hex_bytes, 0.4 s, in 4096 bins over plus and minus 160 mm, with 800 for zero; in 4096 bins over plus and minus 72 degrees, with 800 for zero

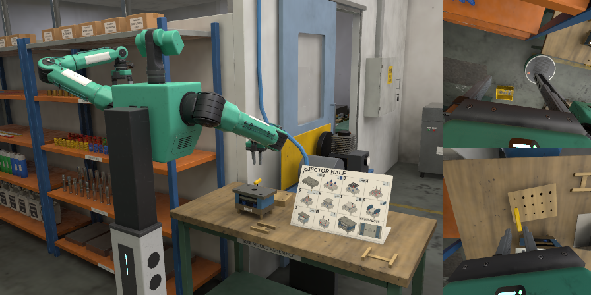R 179 545 2054, 4 100 7, 88 0 -48, 25. L -536 131 2058, 0 100 0, 82 0 -58, 110. Base. Camera 773, -1 22 98, 100 4 0

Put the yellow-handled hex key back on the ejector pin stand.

done
